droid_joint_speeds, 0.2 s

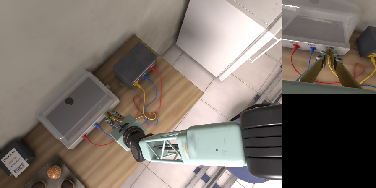R joints -44 60 97 72 -30 -34, 839 569 59, 68 0 -74, 0 -100 0, 12. Torso joints 227. Camera 614 583 1085, 18 -19 -97, -73 -68 0

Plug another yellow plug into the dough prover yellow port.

[0.00, 0.03, -0.02, -0.08, -0.07, 0.06, 1.00, 0.000]
